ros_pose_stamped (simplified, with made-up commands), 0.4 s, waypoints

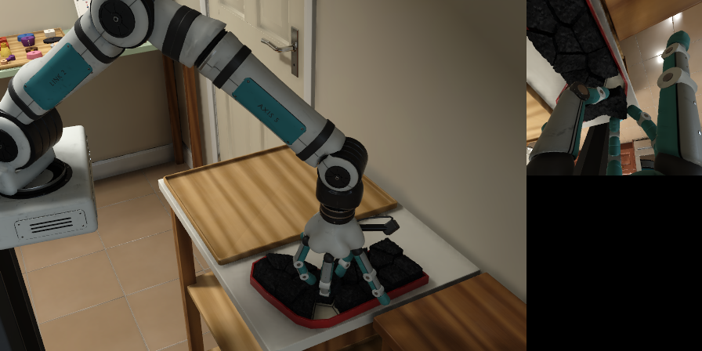R 557 -302 104, -3 8 -100, -93 -38 -1, 42, tips 0 -27 147, 104 -34 137, 17 24 147, -18 25 147, -105 -34 136. Base. Camera 217 -1089 849, 23 82 -52, 96 -29 -3
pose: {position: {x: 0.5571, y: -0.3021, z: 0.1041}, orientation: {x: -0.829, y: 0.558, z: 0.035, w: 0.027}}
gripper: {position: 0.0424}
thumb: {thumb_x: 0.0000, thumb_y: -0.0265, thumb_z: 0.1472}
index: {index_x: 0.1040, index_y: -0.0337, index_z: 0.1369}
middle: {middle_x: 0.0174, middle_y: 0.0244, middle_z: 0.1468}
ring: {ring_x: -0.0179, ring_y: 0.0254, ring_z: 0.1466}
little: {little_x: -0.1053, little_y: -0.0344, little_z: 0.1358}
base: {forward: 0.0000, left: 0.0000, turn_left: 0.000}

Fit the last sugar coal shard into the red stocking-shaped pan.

pose: {position: {x: 0.5571, y: -0.3021, z: 0.0841}, orientation: {x: -0.830, y: 0.556, z: 0.037, w: 0.025}}
gripper: {position: 0.0276}
thumb: {thumb_x: 0.0000, thumb_y: -0.0244, thumb_z: 0.1464}
index: {index_x: 0.1089, index_y: -0.0353, index_z: 0.1319}
middle: {middle_x: 0.0165, middle_y: 0.0223, middle_z: 0.1461}
ring: {ring_x: -0.0163, ring_y: 0.0241, ring_z: 0.1461}
little: {little_x: -0.1085, little_y: -0.0355, little_z: 0.1329}
base: {forward: -0.0002, left: -0.0002, turn_left: 0.000}
